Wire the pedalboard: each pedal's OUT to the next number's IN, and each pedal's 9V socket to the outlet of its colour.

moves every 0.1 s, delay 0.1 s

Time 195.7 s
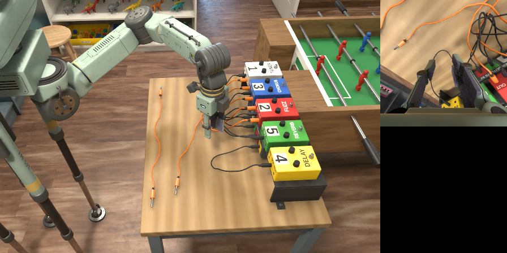C547 R513678411504600496572499569036e462633488

R464506470500531501500e509507493
R465507470500531501500e511508490
R468514472500530500500e512512490
R473524476499530500500e512518491
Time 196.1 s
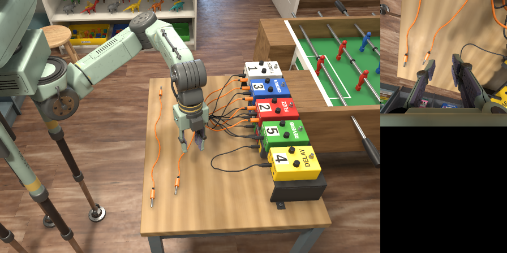C547 R498681398502600495596499529036e467637484

R482534485499529501500e510523495
R491540492500526501500
R497536497500515501500
R499528499500505500500
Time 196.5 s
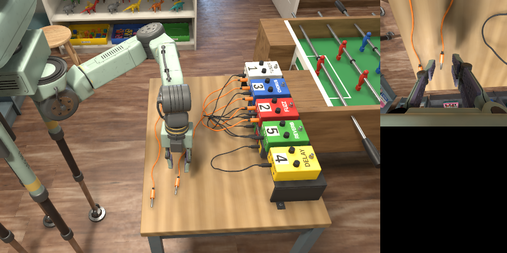C547 R491697392499600495599500488036e471647482

R500514500
R500505500
hold
hold
